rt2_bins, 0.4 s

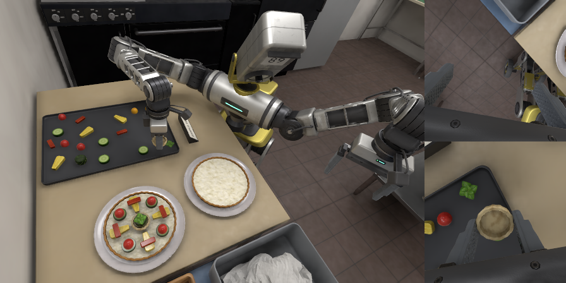R 384 -130 74, 0 -1 -100, 74 67 0, 46. L 291 413 235, 0 0 -100, 0 -100 0, 110. Base. Camera 772 235 675, -61 -27 -74, -54 83 14

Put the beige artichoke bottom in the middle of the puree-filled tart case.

0 119 205 131 127 128 128 150 128 128 128 128 128 128 0 128 128 128
